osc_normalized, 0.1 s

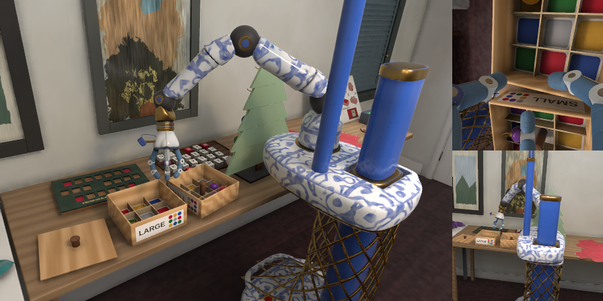R 305 478 152, -37 19 -91, 81 -41 -42, 52, tips 0 -34 147, 29 17 146, -29 17 147. Base. Camera -538 944 707, 69 -59 -43, -63 -78 6

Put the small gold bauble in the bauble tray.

[0.052, -0.142, 0.058, 0.028, 0.020, 0.095, 0.28, 0.000, 0.000, 0.000, 0.000, 0.000, 0.000, 0.000, 0.000, 0.000, 0.000, 0.000, 0.000]
